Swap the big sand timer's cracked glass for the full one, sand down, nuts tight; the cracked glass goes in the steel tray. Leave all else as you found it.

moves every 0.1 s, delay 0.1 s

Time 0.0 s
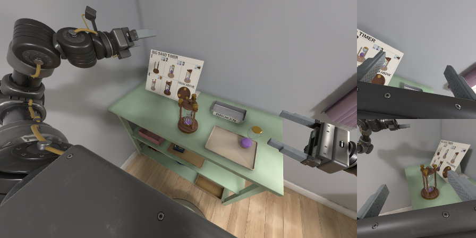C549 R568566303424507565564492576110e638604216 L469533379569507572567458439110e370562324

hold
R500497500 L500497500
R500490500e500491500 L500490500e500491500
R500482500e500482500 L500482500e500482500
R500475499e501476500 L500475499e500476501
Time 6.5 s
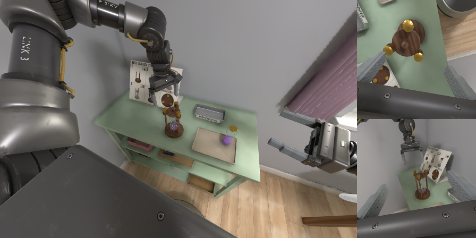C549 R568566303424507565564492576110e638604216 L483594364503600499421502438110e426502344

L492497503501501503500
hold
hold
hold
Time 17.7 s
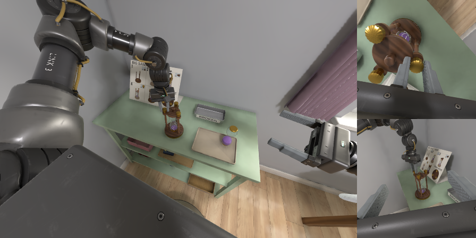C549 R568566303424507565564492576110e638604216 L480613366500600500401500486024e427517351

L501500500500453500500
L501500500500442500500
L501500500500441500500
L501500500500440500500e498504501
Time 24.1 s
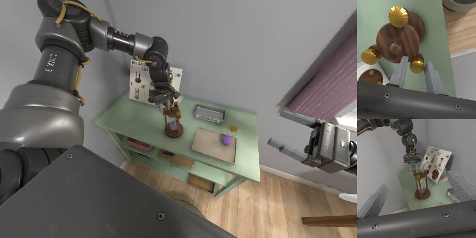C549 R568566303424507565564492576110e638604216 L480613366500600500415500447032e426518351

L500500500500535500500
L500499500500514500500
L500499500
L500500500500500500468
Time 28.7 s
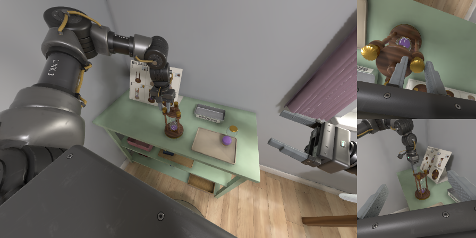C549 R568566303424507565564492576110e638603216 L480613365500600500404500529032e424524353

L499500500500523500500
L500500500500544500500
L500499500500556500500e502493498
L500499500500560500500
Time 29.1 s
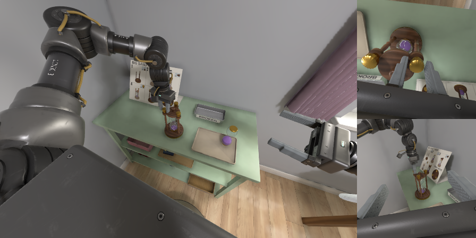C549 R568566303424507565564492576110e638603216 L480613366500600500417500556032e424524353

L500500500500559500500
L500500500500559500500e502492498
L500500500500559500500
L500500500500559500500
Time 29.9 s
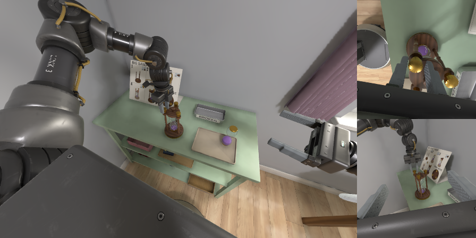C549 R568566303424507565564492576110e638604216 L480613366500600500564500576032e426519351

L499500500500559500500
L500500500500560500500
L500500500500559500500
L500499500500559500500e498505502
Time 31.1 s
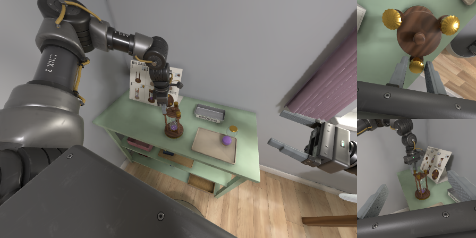C549 R568566303424507565564492576110e638604216 L480613365500600500494500400032e426518351

L500499500500559500500
L500500500500559500500
L500500500500559500500
L500500499500556500500
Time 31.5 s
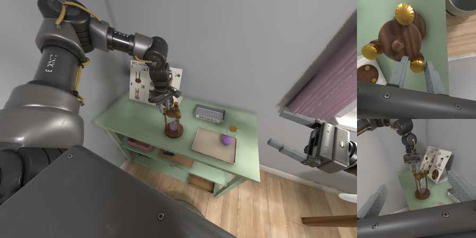C549 R568566303424507565564492576110e638604216 L480613366500600500422500438032e426519351

L500499500500536500500
L500499500500515500500
L500500500
L500500500500500500468
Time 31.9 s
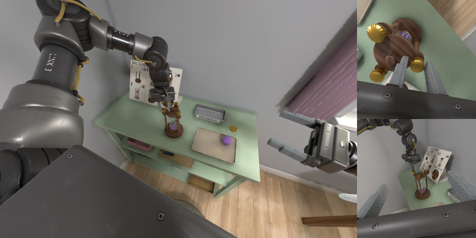C549 R568566303424507565564492576110e638604216 L480613366500600500401500486032e426518351

L500500500
hold
hold
hold
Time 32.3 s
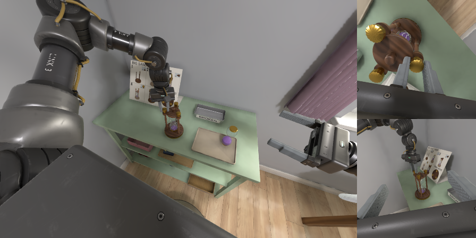C549 R568566303424507565564492576110e638604216 L480613366500600500401500486024e426518351

hold
hold
L501500500500477500500
L501500500500453500500
L501500500500442500500e499504501
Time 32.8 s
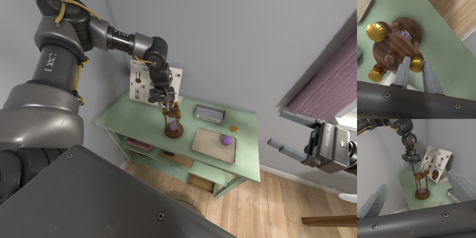C549 R568566303424507565564492576110e638604216 L480613366500600500403500476024e426518351

L501500500500440500500
L501500500500441500500
L501500500500440500500
L501500500500440500500e498506502
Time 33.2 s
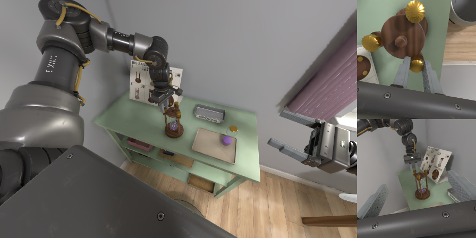C549 R568566303424507565564492576110e638604216 L480613366500600500452500413024e425520352

L501500500500440499500
L501500500500440499500
L502500501500440500500e499504501
L502500501500440500500
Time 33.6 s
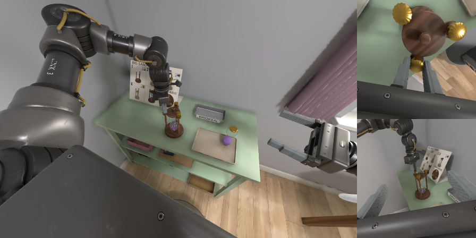C549 R568566303424507565564492576110e638604216 L480613365500600500532500405024e424523353

L501500501500440499500e499502500
L501500501500440499500e500496499
L501500501500440500500
L501500501500440500500
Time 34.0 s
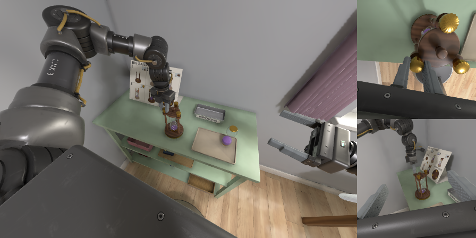C549 R568566303424507565564492576110e638604216 L480613365500600500592500460024e424523353

L501500501500440500500e498505501
L501500501500440500500e500497499
L501500501500440500500e501494498
L501500501500440500500
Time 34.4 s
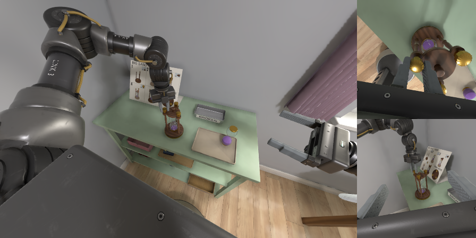C549 R568566303424507565564492576110e638604216 L480613365500600500591500542024e424523353

L500500501500440500500
L500500501500439500500e499503501
L500500501500440500500e502495499
L500500501500440500500
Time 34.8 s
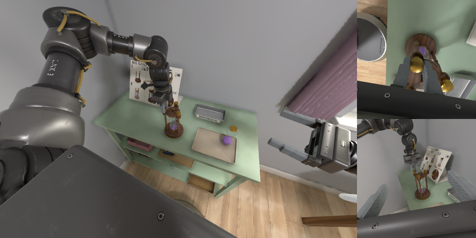C549 R568566303424507565564492576110e638603216 L480613365500600500530500595024e424524353

L500500501500440500500e500500500
L500500501500441500500
L500500500500441500500
L500500500500440500500e500500500
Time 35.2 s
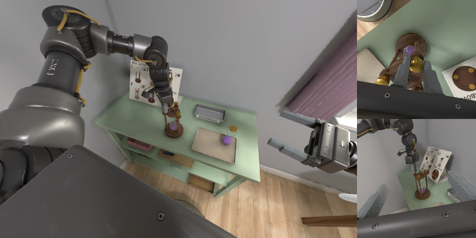C549 R568566303424507565564492576110e638604216 L480613366500600500449500586024e424524353

L500500500500444500500e502493498
L500500500500464500500
hold
hold
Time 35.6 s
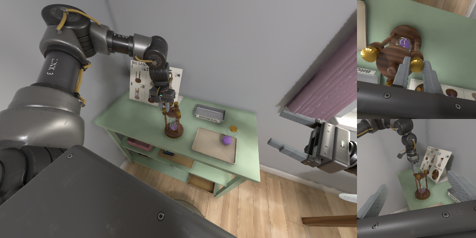C549 R568566303424507565564492576110e638604216 L480613366500600500405500531024e424523353

L501500500500500500500
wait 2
L500500500500500500510
L500500500500500500508
hold
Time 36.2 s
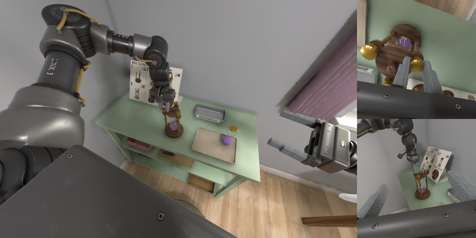C549 R568566303424507565564492576110e638604216 L480613366500600500404500529024e424523352

hold
L500500500500512500500
L500500500500533500500
L500500500500548500500e502495499
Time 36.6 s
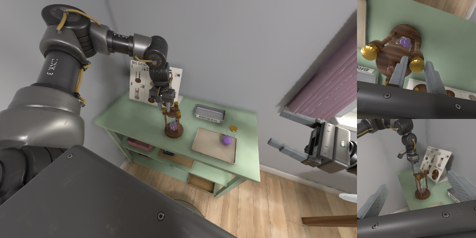C549 R568566303424507565564492576110e638604216 L480613366500600500406500534032e424523352

L500499500500554500500
L500499499500556500500
L500500499500555500500e503493498
L500500500500555500500
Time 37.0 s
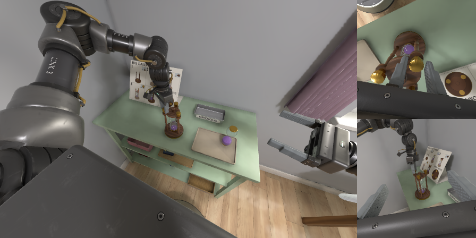C549 R568566303424507565564492576110e638604216 L480613366500600500452500588032e425521352

L500500500500555500500
L500500500500556500500e502493498
L499500500500556500500
L500499500500555500500e499503501
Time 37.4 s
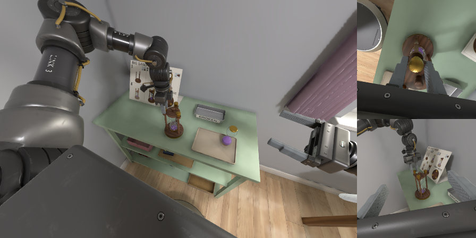C549 R568566303424507565564492576110e638604216 L480613366500600500528500596032e426518351

L500500500500555500500
L500500500500543500500
L500500500501523500500
hold
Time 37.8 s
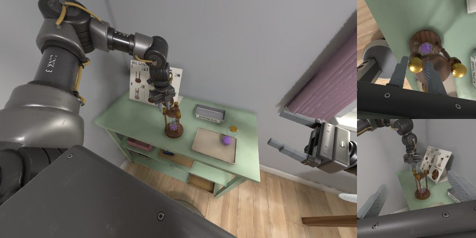C549 R568566303424507565564492576110e638604216 L480613366500600500584500554032e426519351

hold
L499500500500500500468
hold
L500500500
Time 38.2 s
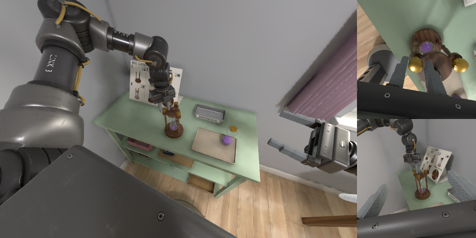C549 R568566303424507565564492576110e638604216 L480613366500600500588500548032e426519351

hold
hold
hold
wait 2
L501500500500478500500
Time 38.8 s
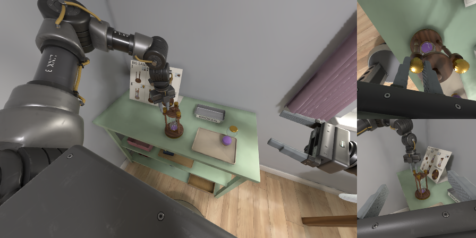C549 R568566303424507565564492576110e638604216 L480613366500600500588500548024e426519351

L501500500500457500500e499503501
L501500500500446500500
L501500500500445500500
L501500500500444499500e497505501
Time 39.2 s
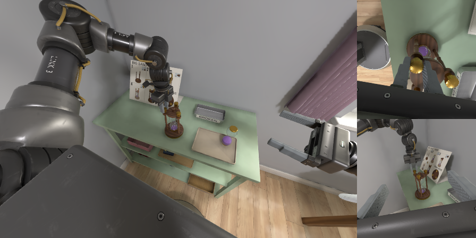C549 R568566303424507565564492576110e638604216 L480613366499600500548500588024e425520352

L501500500500444499500
L501500500500444500500
L501500500500445499500
L501500501500445499500e498504501
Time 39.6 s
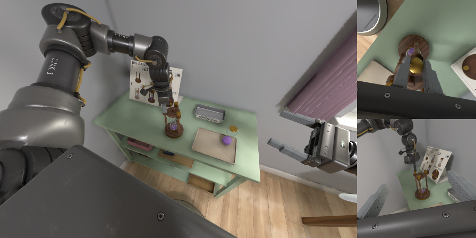C549 R568566303424507565564492576110e638604216 L480613365499600500473500596024e425522352

L502500501500445500500
L501500501500445500500
L501499501500448500500
L501497501500466499500e498499499
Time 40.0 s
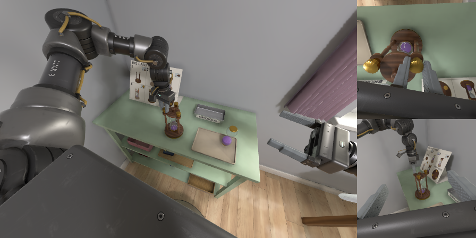C549 R568566303424507565564492576110e638604216 L480613366499600500414500550024e424525353

L501494501
hold
L500497500501500500500
hold
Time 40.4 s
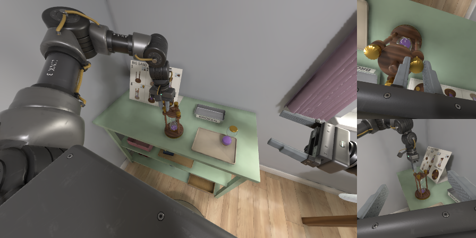C549 R568566303424507565564492576110e638604216 L480611366500600500405500532024e423524353

hold
hold
hold
L505484498500514500500e504486496
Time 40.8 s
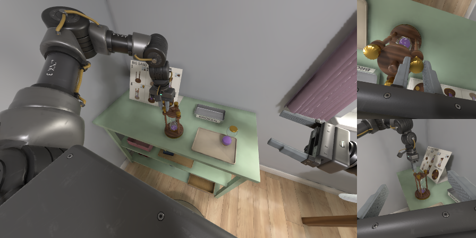C549 R568566303424507565564492576110e638604216 L480611366500600500405500532024e423524353

L511470496500529500500e511469491
L523465492500539500500e522462489
L535471488500543500500e533469492
L545482485500546501500e542479495
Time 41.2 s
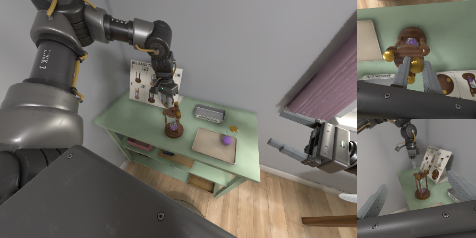C549 R568566303424507565564492576110e638604216 L486601364500600500426500567024e428514350

L549493484500548501500e547488497
L551505484500549500500e548499500
L549514484500548499500
L545524484500548499500
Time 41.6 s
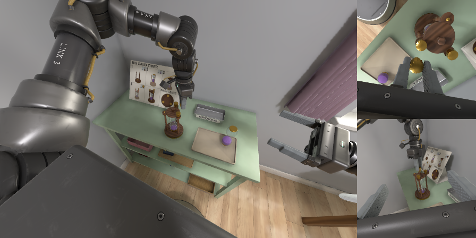C549 R568566303424507565564492576110e638604216 L506599357500600500484500599024e446509348

L542530486500548500500
L537537488500549500500
L532542490500548500500e540521498
L526546492500548499500e534523498
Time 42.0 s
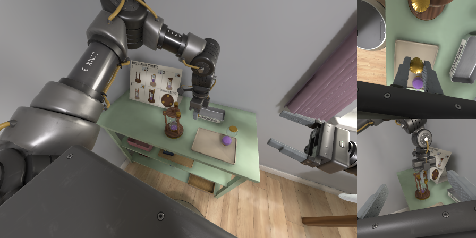C549 R568566303424507565564492576110e638604216 L522613352499600500550501586024e465515349

L521549493500548499500e532525497
L516551495500548499500e526532500
L511552496501548499500e518541504
L507551498501546499500e513540504
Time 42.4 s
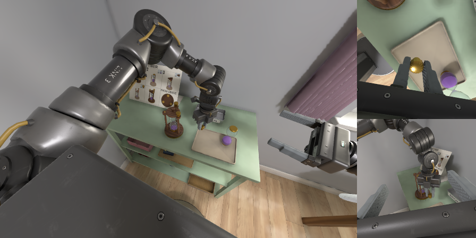C549 R568566303424507565564492576110e638604216 L531633349499600499594501535024e479526348

L504548499500543499500e510541503
L502541500500537500500e507536502
L500536500501530500500e502534503
L499526500501518500500
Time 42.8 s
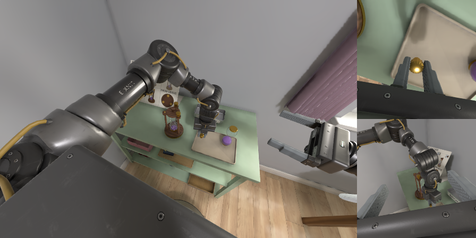C549 R568566303424507565564492576110e638604216 L533651348500600499598500479024e484542349

L499519500
L500510500
hold
hold
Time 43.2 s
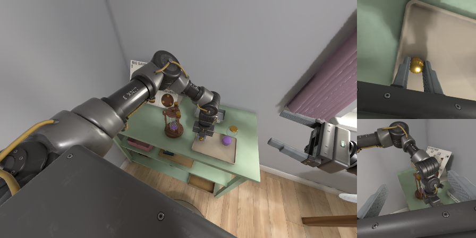C549 R568566303424507565564492576110e638604216 L533658348500600500595500468024e485549349

hold
L499501500500500500518
hold
hold
L500500500
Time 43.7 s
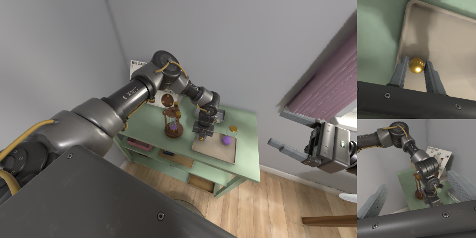C549 R568566303424507565564492576110e638604216 L533658348500600500595500468038e485550349

L500496500500502500500
L500479500500514500500
L499461500500528500500
L498447502500538500500e490457500
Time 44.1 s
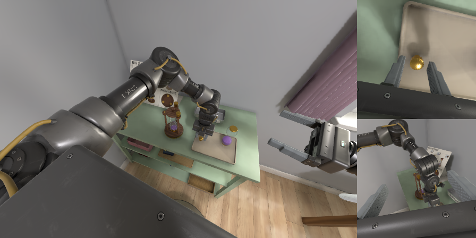C549 R568566303424507565564492576110e638604216 L533653348500600500590500457042e484547349

L496443503499542500500e486456499
L493442506499543500500
L489443509500543500500
L484446512500542500500
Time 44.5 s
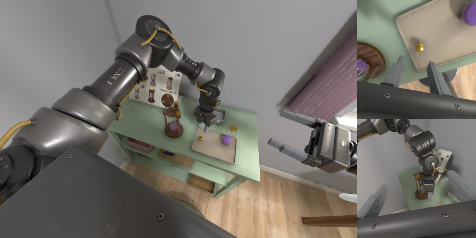C549 R568566303424507565564492576110e638603216 L531630350500600500551500414042e479528348

L479449516500542501500e472464497
L473455521500542501500
L467460527500543500500e464478501
L462470531499542500500e460489505
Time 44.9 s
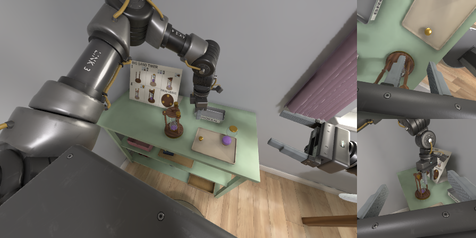C549 R568566303424507565564492576110e638604216 L521610358500600501494501400042e468512347

L458479533499543500500e461495506
L458490534500541501500e464503507
L461497532501538501500e468510508
L466502527500532501500e474511507
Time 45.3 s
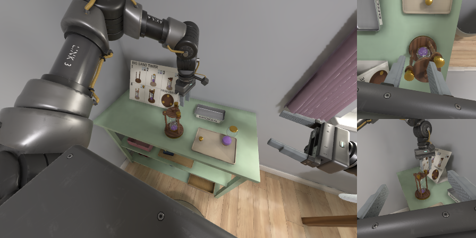C549 R568566303424507565564492576110e638604216 L505603371500600500440500420042e452510349

L472505522500527500500e481505503
L483504513500516500500e491501501
hold
hold
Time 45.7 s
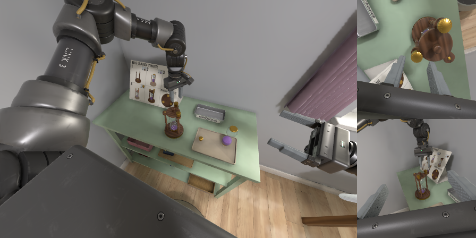C549 R568566303424507565564492576110e638604216 L495604378500600500418500443042e444512350

hold
hold
hold
hold
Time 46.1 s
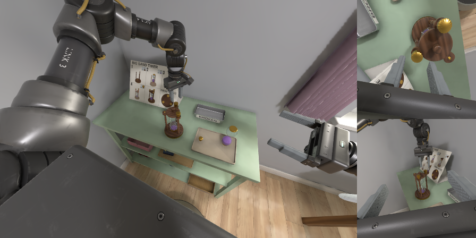C549 R568566303424507565564492576110e638604216 L495604378500600500418500443042e444512350

L500501500
L500501500
hold
hold
L499508500500505500500
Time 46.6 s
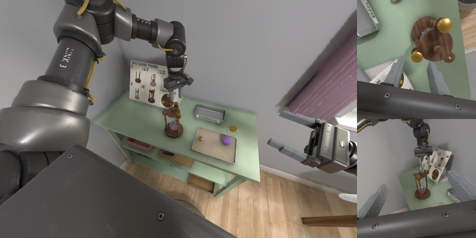C549 R568566303424507565564492576110e638604216 L495604378500600500418500443042e444512350

L499515499500510500500
L499518499500512500500
L499516500500513500500
L499513500500513500500
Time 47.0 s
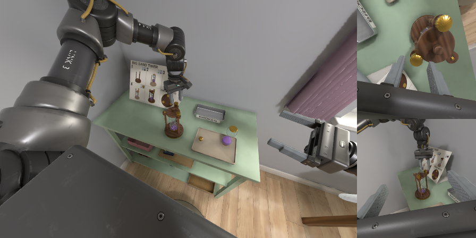C549 R568566303424507565564492576110e638604216 L495609378500600500412500452042e444515351

L500510500500512500500
L501507500500512500500
L500505500500512500500
hold
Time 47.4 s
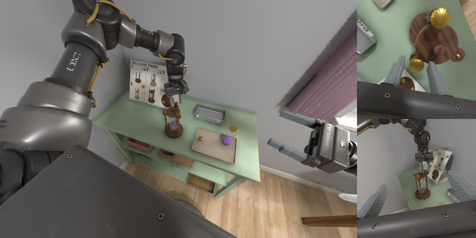C549 R568566303424507565564492576110e638604216 L495614378500600500405500468042e445517352

L500500500501503500500
hold
L500500499500500500460
L500500500500499500460
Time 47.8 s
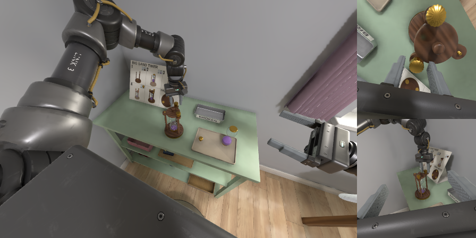C549 R568566303424507565564492576110e638604216 L495614378500600500403500475042e445517352

L500500500500500500460
L500500500500500500473
hold
hold
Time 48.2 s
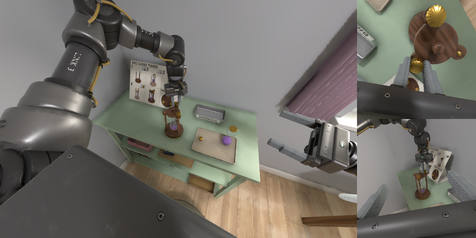C549 R568566303424507565564492576110e638604216 L495614378500600500403500475024e445517352

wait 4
L500500500500477500500
L500500500500454500500
L500500500500442500500
L500500500500441500500
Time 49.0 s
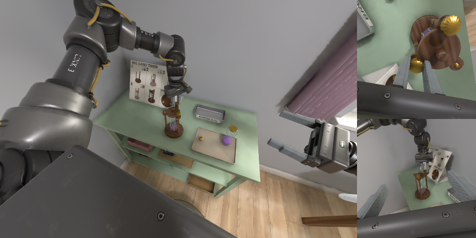C549 R568566303424507565564492576110e638604216 L495614378500600500421500438024e445518353

L500500500500441500500
L500500500500441500500
L500500500500441500500e496508502
L500500500500440500500
